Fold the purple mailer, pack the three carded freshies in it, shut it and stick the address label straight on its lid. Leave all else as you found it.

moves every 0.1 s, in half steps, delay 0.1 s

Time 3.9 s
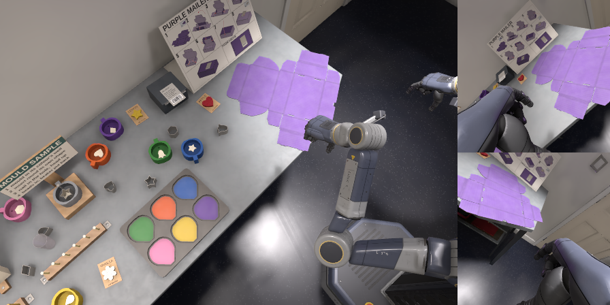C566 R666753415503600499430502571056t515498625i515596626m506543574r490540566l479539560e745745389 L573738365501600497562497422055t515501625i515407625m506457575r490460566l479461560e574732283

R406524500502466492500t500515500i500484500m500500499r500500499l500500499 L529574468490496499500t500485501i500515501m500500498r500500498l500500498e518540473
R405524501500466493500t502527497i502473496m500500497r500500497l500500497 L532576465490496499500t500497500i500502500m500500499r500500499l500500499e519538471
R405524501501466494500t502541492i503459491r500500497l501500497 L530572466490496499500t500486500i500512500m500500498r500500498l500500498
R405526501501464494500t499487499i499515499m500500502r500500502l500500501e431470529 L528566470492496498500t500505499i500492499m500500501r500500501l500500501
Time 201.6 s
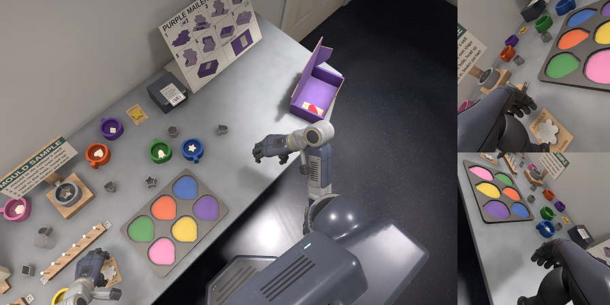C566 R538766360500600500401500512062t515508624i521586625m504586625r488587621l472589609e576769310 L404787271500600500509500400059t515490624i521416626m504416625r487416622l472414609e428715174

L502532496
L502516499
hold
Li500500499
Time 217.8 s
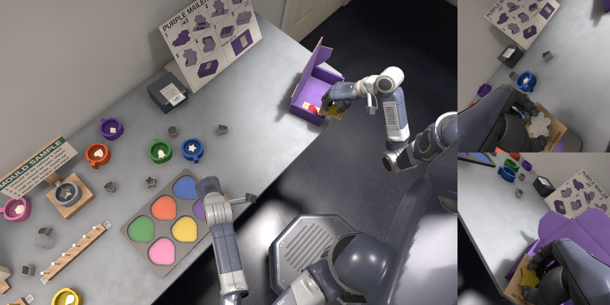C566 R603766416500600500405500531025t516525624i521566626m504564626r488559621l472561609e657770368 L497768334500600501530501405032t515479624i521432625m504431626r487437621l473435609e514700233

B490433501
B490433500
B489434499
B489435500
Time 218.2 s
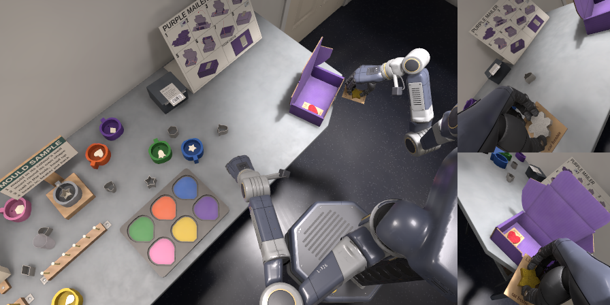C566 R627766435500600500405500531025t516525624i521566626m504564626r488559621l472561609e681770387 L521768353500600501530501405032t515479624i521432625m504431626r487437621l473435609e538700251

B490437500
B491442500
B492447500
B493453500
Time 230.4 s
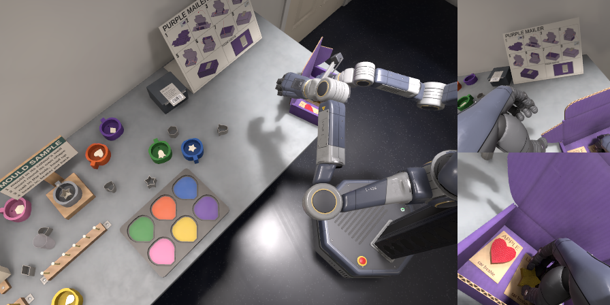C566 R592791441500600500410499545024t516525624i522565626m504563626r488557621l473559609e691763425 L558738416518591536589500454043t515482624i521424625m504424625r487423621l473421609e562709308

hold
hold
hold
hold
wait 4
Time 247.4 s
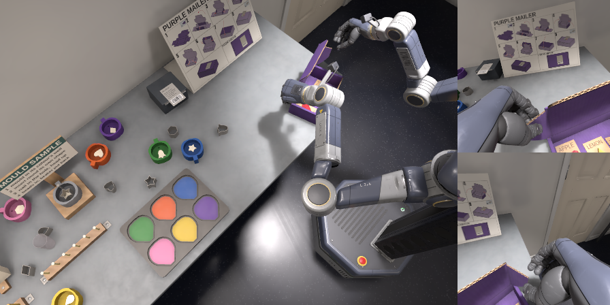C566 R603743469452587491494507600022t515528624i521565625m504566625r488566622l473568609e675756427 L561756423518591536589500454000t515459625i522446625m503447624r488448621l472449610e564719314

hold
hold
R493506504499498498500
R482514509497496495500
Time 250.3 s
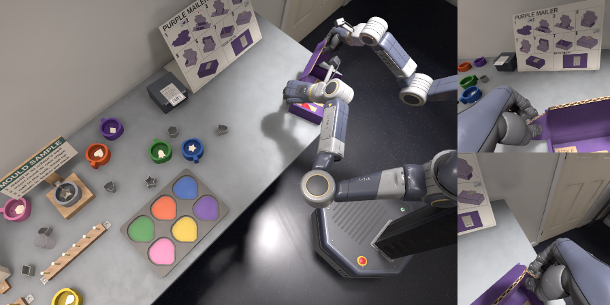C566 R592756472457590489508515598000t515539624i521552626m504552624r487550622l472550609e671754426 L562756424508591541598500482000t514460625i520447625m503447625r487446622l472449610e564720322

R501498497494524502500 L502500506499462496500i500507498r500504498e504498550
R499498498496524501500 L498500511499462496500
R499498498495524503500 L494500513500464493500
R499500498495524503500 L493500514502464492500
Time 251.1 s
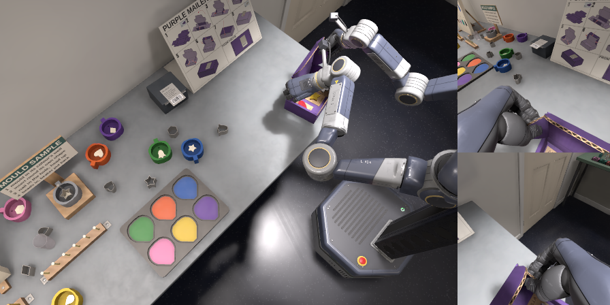C566 R591756471452588500542523588000t515539624i520552626m504552624r487549622l472549609e664750423 L559756429495590543593488536000t514461625i520448625m503447625r486446622l472449610e569720342

R497498495494522506500 L496500515508464487500
R497500495497522507500 L495502518509466489500
R500500493499522510500t501520493 L495502518512468489500
R505502489503518512500 L497502514516470492500e511508517
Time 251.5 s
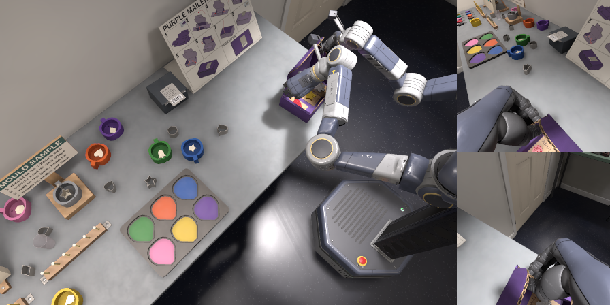C566 R590756471448585507555527579000t515538624i520553626m504552625r487550622l472549609e662749422 L558756432491588547579477557000t514461625i521448624m503447625r487447622l472449610e572721349

R510506486508510516500 L499506510521476498500e505510504
R510506486510504515500 L502508503521486506500
R508504490507502510500 L506508498518496509500
R503502493503500505500 L505506497513502508500t503480493m501509496
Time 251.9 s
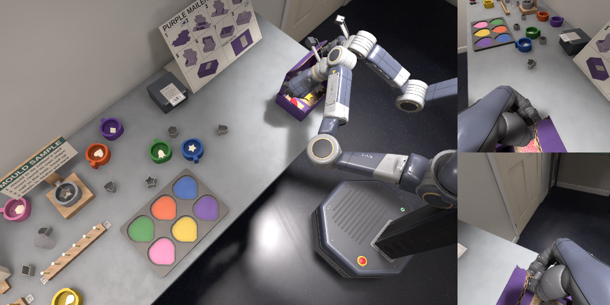C566 R592757469441580515557527578000t515538625i520553626m504552625r487550622l472549609e666754418 L557757434482580557572472563000t514461625i521447624m503446625r487446622l472449610e573724348

R501500497501500504500
L503502501
L504502502503502498500
hold
R502500496501500504500 L504502499506502501500
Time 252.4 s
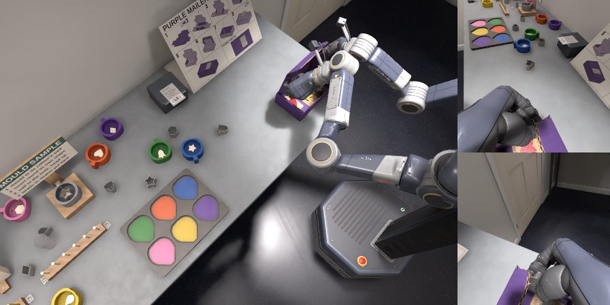C566 R592757469441579516557527578000t515538625i520553626m504553625r487550622l472549609e667755418 L557757433480579559573472562000t515461625i521447624m504446625r487447622l472449610e572725347

R507504493504502509500 L508506494509502506500
R511510488510502515500 L512512489515502512500
R517514482516502521500 L519516485519502518500
R520518480521500524500 L521520481523504523500e512552461
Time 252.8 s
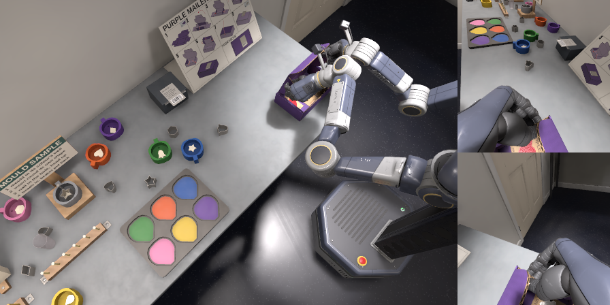C566 R593759467435573522556526578000t515538625i520553626m504553625r487551622l472549609e674761414 L559758432475573564576474560000t515461625i521448624m504446625r487447622l472449610e573730343

R518520481524498525500 L519524482524506525500e521564455
R518522483524496522500 L519526482524506525500e528566455
R516524484524496522500 L518528483522504526500e533564456
R516524484524496522500 L517528486522504526500e538560456
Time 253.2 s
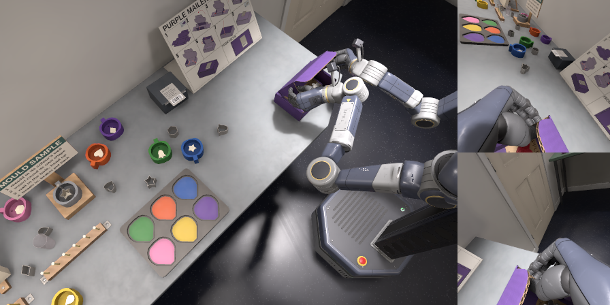C566 R597763464424555533551520584000t515538625i520553626m504552625r487550622l472549609e689769406 L562762428463555575582480554000t515461625i521448624m504447625r487447622l472449610e578743334

R516524487526496521500 L516530487521504524500e541556456
R514522488522496519500 L514526488517504522500e537548461
R511516491517496515500 L512520492514504517500i500505499r501503499e531534470
R506510494508498509500 L508514494509504511500e520520480
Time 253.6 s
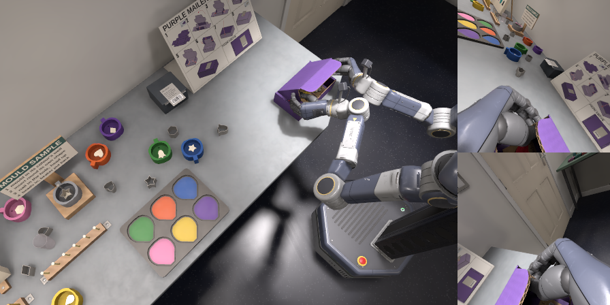C566 R600767461416535540546510588000t514539625i520553626m504552625r487551622l472549609e701772400 L565767426456536582586489551000t515461625i521447624m504447625r487447622l472449610e586753326

hold
R501500497t501520492i500489496m500497499r501495497
hold
R501498497501498502500
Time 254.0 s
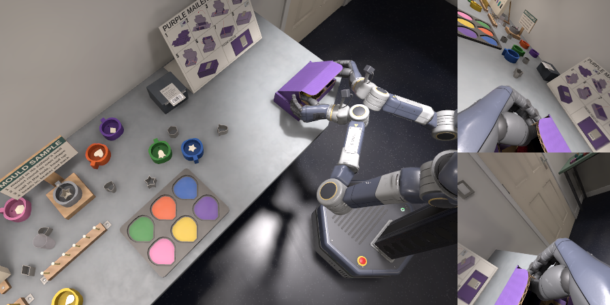C566 R600768461415534541547510588000t514539625i521553626m504553625r487551622l472549609e702772400 L565767425455533583586490550000t515461625i521447625m504447625r487447622l472449610e587754325

hold
R500500500
hold
Rt500510497i500494498m500498500r500498499 L504502502
Rt501500500i500501500m500499500r500500501 L504502502500498500500e511510505
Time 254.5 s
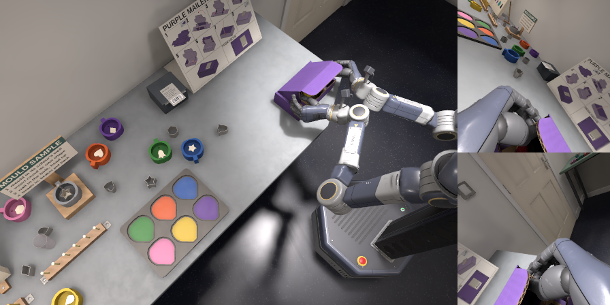C566 R600768461415533541546510588000t514539625i521553626m504553625r487551622l472549609e702772399 L565767425455533583586490550000t515461625i521447625m504447625r487447622l472449610e587754325

Rt500498500i500502500m500502500r500501500l500502500 L506502501498496501500e518516509
R503498498t500498500i500503500m500503500r500503500l500503500 L506500501498494501500e519514511
R503498498499500503500t500497500i500503500m500504500r500505500l500505500 L506500501498494501500e518512512
Rt500493500i500511500m500508500r501508499l500511500 L506500501498496501500e517510511
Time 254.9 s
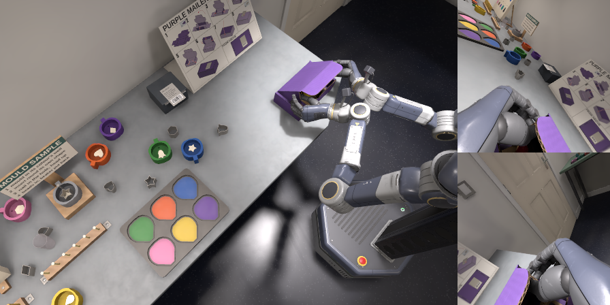C566 R600768461415532541546510588005t515536625i521557626m504556625r487554622l472552609e703772399 L565767425450533580583492555000t515460625i521447625m504447625r487447622l472449610e591757328

R507498496i499511499m500507500r501508499l500511500 L503502501497496499500e514508507
R516492487t500496500i500506499r500508499l500507500
R527484475i500500499l500506500
R534480465499500498500m500501500
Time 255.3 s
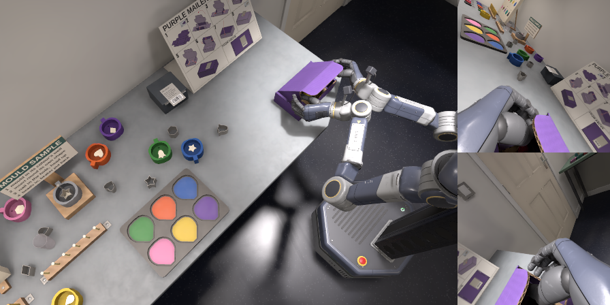C566 R602766459414532541546511588019t515530625i521566625m504563625r488563621l472562609e706772398 L565767426449534579582493557000t515460625i521447625m504447625r487447622l472449610e593758329

R547478466494496494500 L502500499
R561478476485492488500i500499500
R565474490478488486500
R559470495475488483500
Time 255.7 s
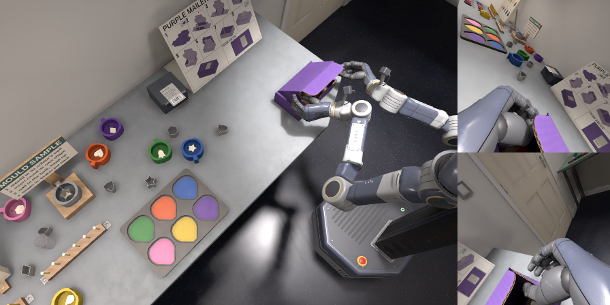C566 R613762453415541534543515589019t515530625i521564625m504563625r487564621l472566609e713773393 L565767426449534579582493557000t515460625i521447625m504447625r487447622l472449610e593758329

R543460496472490480500
R522448493472494476500 Li499506497r500504498
R498442487473496474500
R478444478475496476500
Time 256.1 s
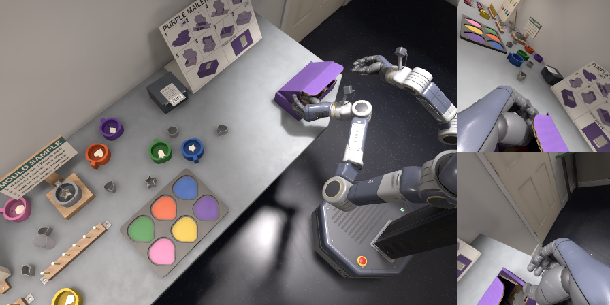C566 R621753451421559518541527587018t515530625i521563625m504563625r487564621l472566609e699771402 L566767426449534579582493556000t515460625i521447625m504447625r487447621l472449610e593758329

R460454469475494481500e385460569
R442470459479492490500
R440482461483492497500
R457490471489496498500
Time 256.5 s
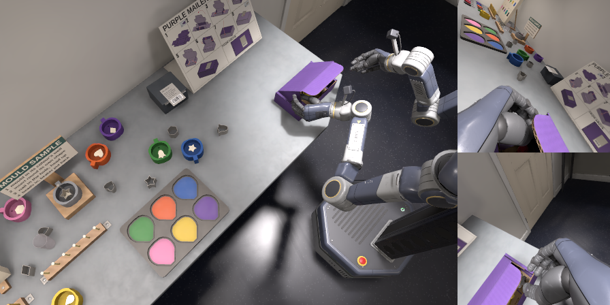C566 R611745443428569503539537584018t515530625i521563625m504563625r487564621l472566609e679764412 L566767426449534579582493556000t515460625i521447624m504447625r487448621l472449610e593758329

R477494484494498499500
hold
R502498499498500501500
hold
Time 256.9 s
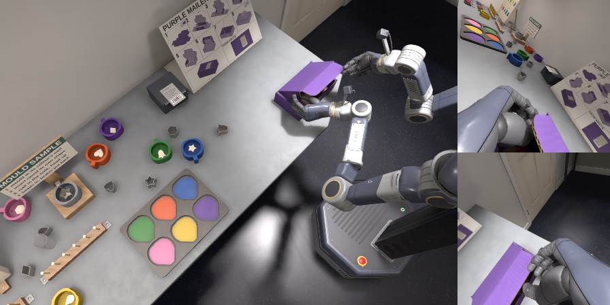C566 R607744440429570499539540583018t515530625i521563625m504563625r487564621l472566609e675762412 L566767426449534579582493556000t515460625i521447624m504447625r487448621l472449610e593758329

hold
R491504494t500507499i500496500m500495500r500495500l501494500
R481510489498500501500
R467514483496500501500i500496500m500495500l500494500
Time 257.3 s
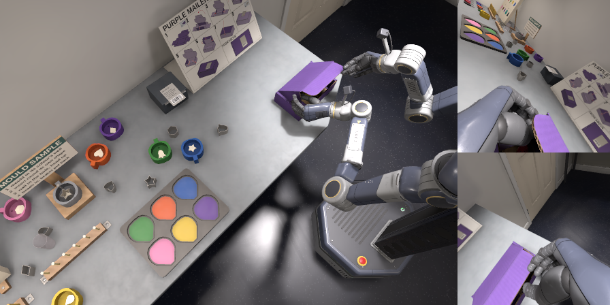C566 R605745439428570499539541583013t515533625i521562625m504561626r487562621l472563609e675762411 L566767426449534579582493556000t515460625i521447624m504447625r487448621l472449610e593758329

R461518481496498501500t500501500m500499500r500496500
R471522486t501504499i500498499m500499499l500499500
R488520493498500501500t500501500i500497500m500498500
R499512498t501504498i500498499m500498499
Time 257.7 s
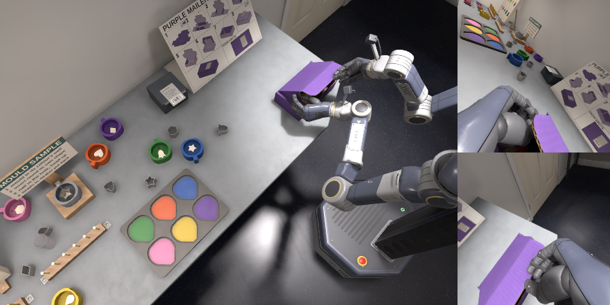C566 R599750436428570497538543582005t515537624i521558625m504558625r487557621l472559609e674762410 L565767426449534579582493556000t515460625i521447624m504447625r487448621l472449610e593758329

Rt501510497i500495499m500497499
Rt502516494i499492497m501495498
hold
Rt501505498i500496499m500498500 Lt501485495i500504499m501506497r501502499
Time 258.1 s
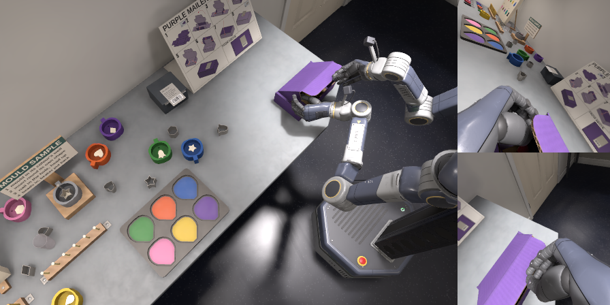C566 R598750436428569496538544582000t515545621i521555624m504554624r487557621l472559609e675762410 L565767426449534579582493556000t515460625i521447624m504447625r487448621l472449610e593758329

Rt500496501i500501500m500502501 Lt500495499i500501500m500502499r500501500
Rt500492503i500502501m500504502 Lt500501500i500499500m500499500r500499500l500499500e511508498
Rm500503501 Lt500502500i500498500m500498500r500498500l500497500e517512496
Ri500501501 Lt500503500i500496500m500497500r500497500l500496500e515512497
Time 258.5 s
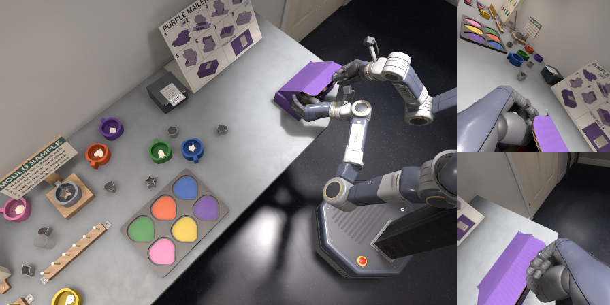C566 R598750436428569496538544582001t515539624i521556625m504556625r487557621l472559609e675762410 L565768425449535579582493557002t515463626i521446625m504446625r486446622l472449610e594759328

Rm500501501 L502498499499502498500t500504500i500495500m500496500r500496500l500495500
Rm500501501 L503496498t500511499i500487500m500488500r500491499l500485500e514510496
Rm500501500 L511492491t500518499i500480501m500482500r500480500l500482500e530518487
Ri501501501 L520490480503504501500t500519499i500479501r501482500l500478500e541526475
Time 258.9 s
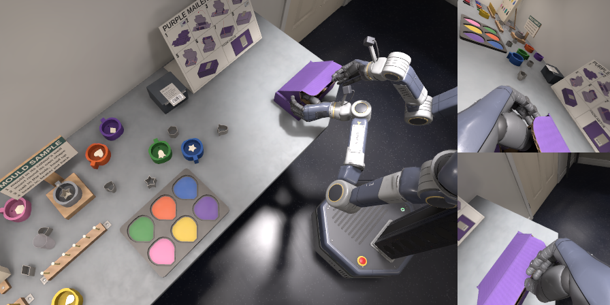C566 R598750436428569496538544582003t515538624i521556625m504556626r487557621l472559609e675762410 L566767425450536579583492556024t515473625i521433625m504434625r486436621l472435610e599762327

L523484466503506501500i500488500m500486500l500485500e551530454
L517480453503508501500r501492500l501490499e552528441
Ri500501500 L487484451503512498500e540516430
L457490457501518494500r500497500e520504429
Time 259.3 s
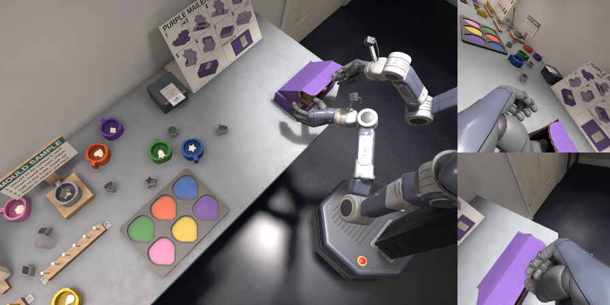C566 R599750436428569496538544582004t515538624i522556626m504557625r487557621l472559609e675762410 L568764416456534583586491550050t515486624i521421625m504421625r488421621l473419609e609768314

L450494476496526493500e490490442
L458496494492530491500e460476457
L468498509491532489500e443466468
L474496515492534488500e435460474
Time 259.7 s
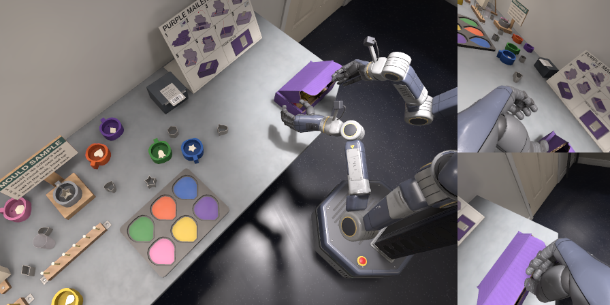C566 R598750436428569496538544582004t515538624i521556626m504557625r487557621l472559609e675762410 L559763415478541589594486530050t515486624i521421625m504420625r488420621l473418609e603763304

Ri499501500 L475496517492534488500e427452477
L477498520491534489500e423442482
L477498520491534489500e423432486
Rm500499500 L478498522491534489500e424422490
